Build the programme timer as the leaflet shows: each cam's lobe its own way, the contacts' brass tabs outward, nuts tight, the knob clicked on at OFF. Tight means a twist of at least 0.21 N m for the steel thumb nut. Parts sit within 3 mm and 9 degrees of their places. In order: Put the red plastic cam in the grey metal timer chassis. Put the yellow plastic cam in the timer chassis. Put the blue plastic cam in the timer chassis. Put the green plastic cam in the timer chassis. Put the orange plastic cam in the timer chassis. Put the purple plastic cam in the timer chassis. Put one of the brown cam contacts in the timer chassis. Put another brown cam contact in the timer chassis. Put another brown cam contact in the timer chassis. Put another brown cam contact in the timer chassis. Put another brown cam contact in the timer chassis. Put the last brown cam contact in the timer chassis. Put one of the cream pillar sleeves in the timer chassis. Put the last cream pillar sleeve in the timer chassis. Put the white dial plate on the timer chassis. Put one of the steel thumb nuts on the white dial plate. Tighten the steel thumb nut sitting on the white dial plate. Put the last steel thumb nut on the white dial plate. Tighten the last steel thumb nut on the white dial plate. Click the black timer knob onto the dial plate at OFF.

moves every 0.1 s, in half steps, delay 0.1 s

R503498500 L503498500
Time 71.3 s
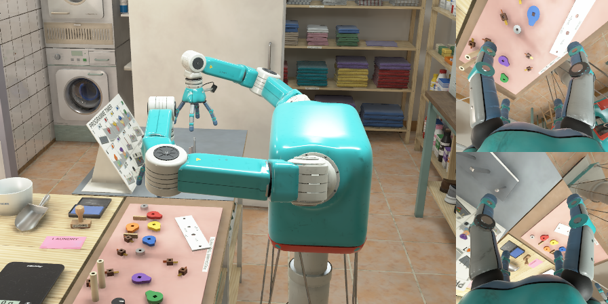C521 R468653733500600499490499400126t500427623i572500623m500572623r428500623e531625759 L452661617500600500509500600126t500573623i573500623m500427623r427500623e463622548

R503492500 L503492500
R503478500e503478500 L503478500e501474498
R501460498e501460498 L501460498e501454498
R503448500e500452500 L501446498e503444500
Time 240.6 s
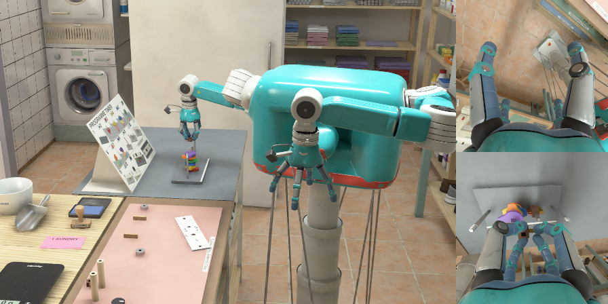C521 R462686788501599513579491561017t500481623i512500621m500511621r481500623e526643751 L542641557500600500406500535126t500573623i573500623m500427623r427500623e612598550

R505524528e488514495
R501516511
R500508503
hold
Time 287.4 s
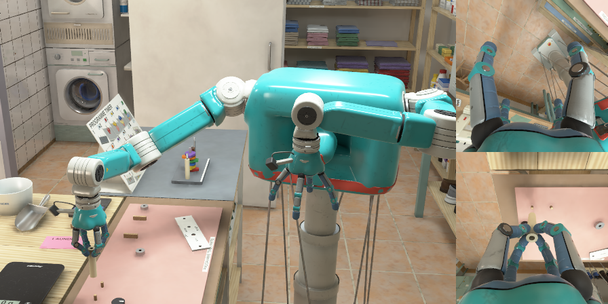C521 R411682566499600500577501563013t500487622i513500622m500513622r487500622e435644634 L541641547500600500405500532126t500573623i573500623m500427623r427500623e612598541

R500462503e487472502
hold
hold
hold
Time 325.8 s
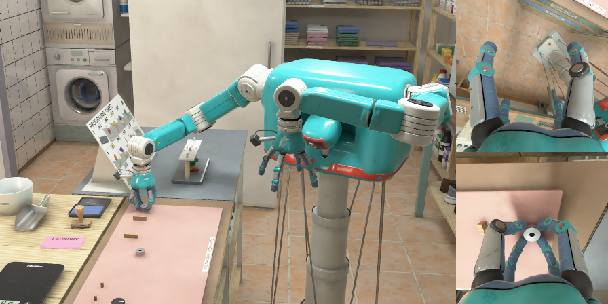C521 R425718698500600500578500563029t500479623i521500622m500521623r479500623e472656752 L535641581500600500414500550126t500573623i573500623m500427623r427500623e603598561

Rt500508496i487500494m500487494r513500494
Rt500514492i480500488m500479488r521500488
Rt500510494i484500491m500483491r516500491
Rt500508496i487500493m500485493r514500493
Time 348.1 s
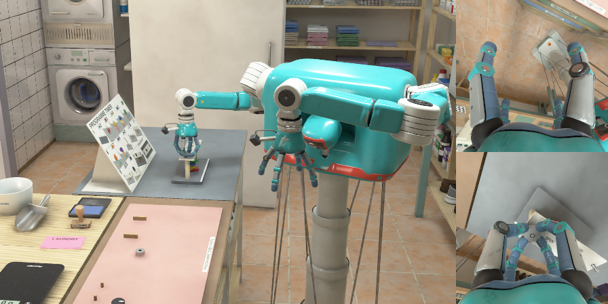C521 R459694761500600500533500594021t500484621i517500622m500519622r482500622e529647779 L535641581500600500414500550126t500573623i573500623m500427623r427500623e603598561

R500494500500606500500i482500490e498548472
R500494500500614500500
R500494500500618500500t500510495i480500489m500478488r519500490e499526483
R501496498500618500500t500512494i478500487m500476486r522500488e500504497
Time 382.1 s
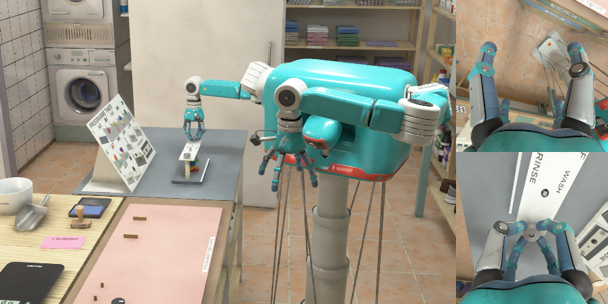C521 R464693808500600500416500554026t500481623i518500623m500520623r480500624e532639782 L535641581500600500414500550126t500573623i573500623m500427623r427500623e603598561

R500496500500528500500i488500495m500489495r514500494
R502496501500556500500i489500495r514500493e494516495
R502496501500584500500m500489495
R500496500500602500500e495528488
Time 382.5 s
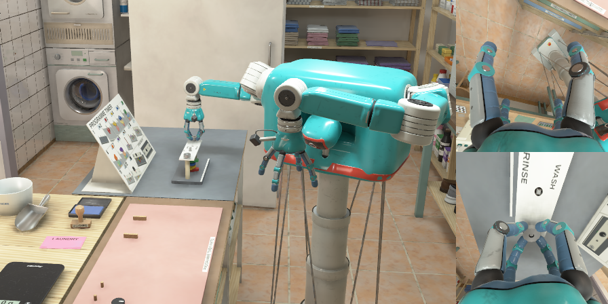C521 R464694808500600500429500571023t500482623i517500622m500518622r481500623e531641782 L535641581500600500414500550126t500573623i573500623m500427623r427500623e603598561

R500496500500610500500
R502494501499612502500e492530485
R500494500500610503500
R500494500502610501500e487532484
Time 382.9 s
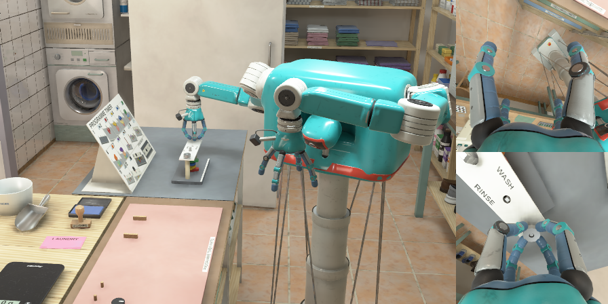C521 R464694808500600500501500600023t500482623i517500622m500518622r481500623e530647779 L535641581500600500414500550126t500573623i573500623m500427623r427500623e603598561

R500494500500612500500
R500494500499612502500e483532483
R500494500500612500500
R500494500500610500500e489514491
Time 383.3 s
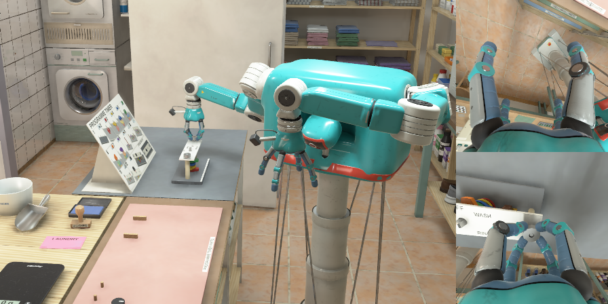C521 R464694808500600500575500566023t500482623i517500622m500518622r481500623e527654775 L535641581500600500414500550126t500573623i573500623m500427623r427500623e603598561

R500494500502610501500e497502497
R498494499502612501500t500510495i487500493m500487494r516500492e500500500
R498494499499612502500t500508496i489500495m499489495r514500493e500500500
R498494499499610502500t500509496i488500494r515500493e502494504
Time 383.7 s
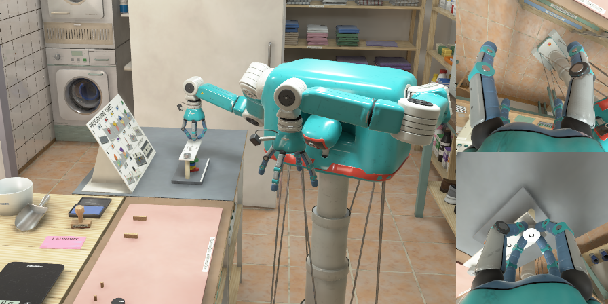C521 R464694808500600500599500489023t500482622i517500622m500518622r482500623e526656774 L535641581500600500414500550126t500573623i573500623m500427623r427500623e603598561

R498494499500610503500t500511494i486500492m499486493r517500491
R497494500502612501500t500512494i484500491m499484492r519500490e497502497
R497494500500612500500t500513493i483500490m499483491r520500489e499494504
R497494500499610502500i482500490m499482491e499498502
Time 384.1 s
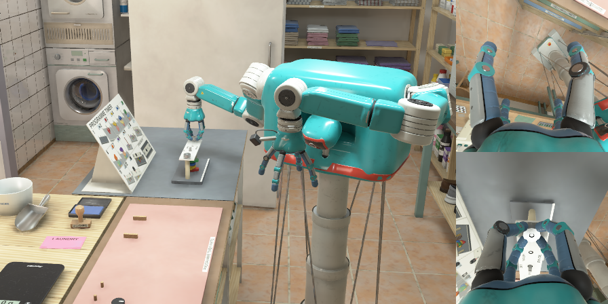C521 R464694808500600500558500419023t500482622i517500622m500518622r482500622e526656773 L535641581500600500414500550126t500573623i573500623m500427623r427500623e603598561

R497494500500610503500r520500489e498502499
R497494500500612503500t500513493m499482490r521500488e500498503
R497494500500612500500m499482490e502494504
R496494502500612500500m499482490e494500500
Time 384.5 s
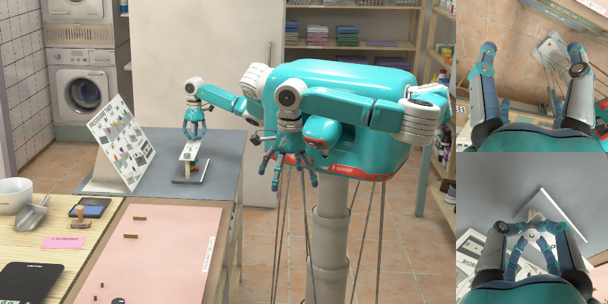C521 R464694808500600500479500402022t500483622i517500622m500518622r482500622e526656774 L535641581500600500414500550126t500573623i573500623m500427623r427500623e603598561

R496494502500612503500e497500500
R497494500500610503500e502496501
R497494503500610503500t500514492i481500489e496502499
R497494503500608500500t500511494i485500492m500486493r517500491
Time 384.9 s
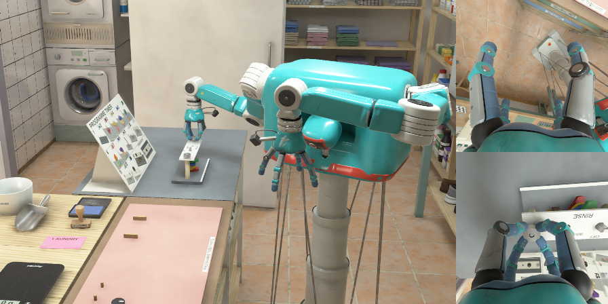C521 R464694808500600500413500450022t500482622i517500622m500518621r482500622e526656774 L535641581500600500414500550126t500573623i573500623m500427623r427500623e603598561

R497492503500594500500t500504498i495500498m500495498r506500498
R497492503502568501500t500499500i501500500m500501500r499500500
R497494503502512501500t500498500i502500500m500502500r498500500
R499494502500458500500t500498500i503500500m500504500r497500500
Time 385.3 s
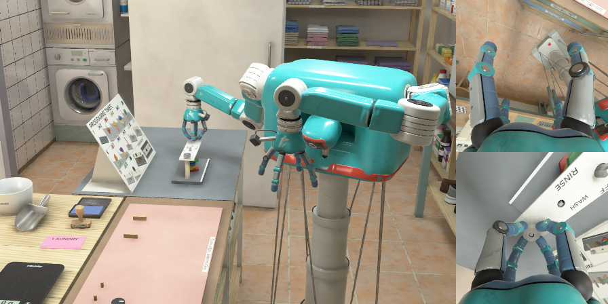C521 R464694808500600500401500515024t500481623i518500622m500518622r481500623e523660771 L535641581500600500414500550126t500573623i573500623m500427623r427500623e603598561

R500496500500420500500t500497500i503500500m500505500r496500500
R500498500500398500500m500502500e518474518
R502498501500390500500i503500500m500501500r497500500
R503498500501390498500t500499500m500501501
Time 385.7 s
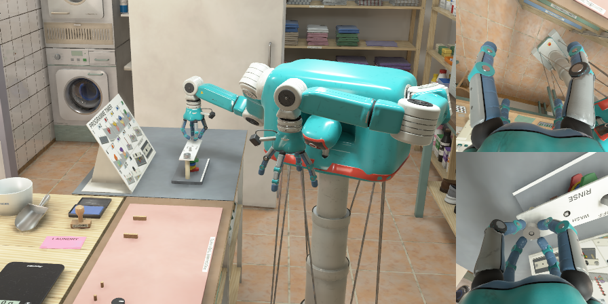C521 R464694808500600500406500465032t500477623i521500623m500522622r478500623e526655774 L535641581500600500414500550126t500573623i573500623m500427623r427500623e603598561

R503498500501390498500t500498500i503500500m500502501r498500500e514470517
R500498500498388499500m500502501
R500498500498388499500r498500500
R502498501500390500500m500502500e510472513
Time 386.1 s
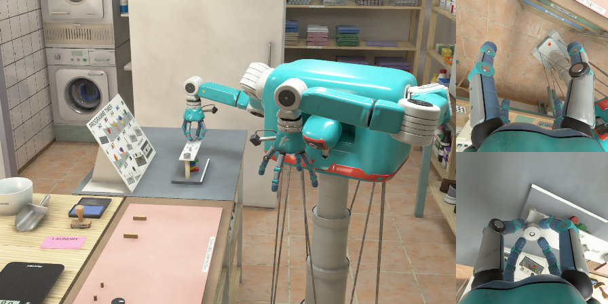C521 R464694808500600500454500411034t500476623i524500623m500524622r476500623e529648779 L535641581500600500414500550126t500573623i573500623m500427623r427500623e603598561

R501496498500390500500e506482508
R500496500500390500500m500501500e502496501
R500498500500388500500i501500500e503498500
R500498500500390500500e501502498
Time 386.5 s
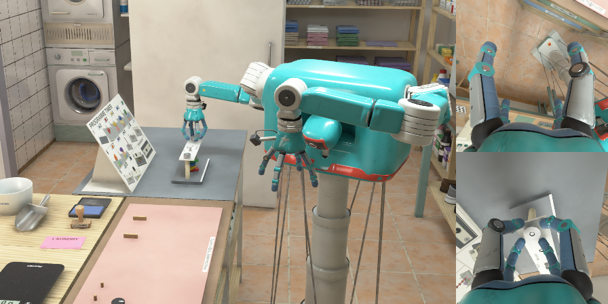C521 R464693808500600500544500410037t500475623i525500623m500525623r474500623e530644780 L535641581500600500414500550126t500573623i573500623m500427623r427500623e603598561

R502496501501390498500e503498500
R502498501501388498500e501502498
R500498500500388500500e502498501
R500498500500390500500e501502498
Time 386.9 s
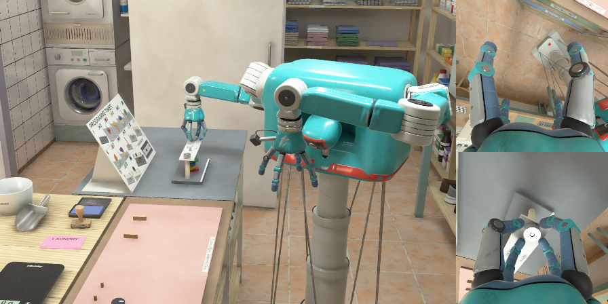C521 R464694808500600500596500472037t500475623i526500623m500525623r474500623e530644780 L535641581500600500414500550126t500573623i573500623m500427623r427500623e603598561

R500496500500390500500e500498500
R500496500500390500500e501502498
R502496501500388500500e502498501
R500498500501388498500e500502500
